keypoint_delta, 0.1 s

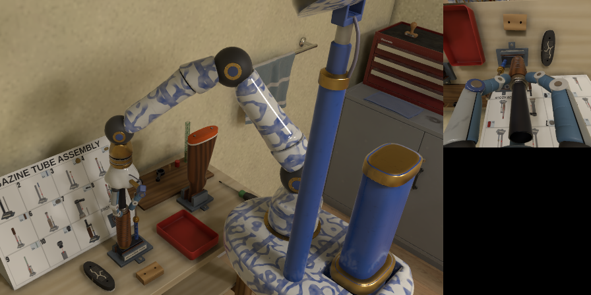R -215 907 1065, 0 100 0, -97 0 -23, 32, tips 0 -22 146, 23 12 147, -21 12 147. Base. Camera 1095, 4 54 84, 100 -7 0

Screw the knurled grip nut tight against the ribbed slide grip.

R500501500484499479515499521t500505498i492497497m507496497 B500500500
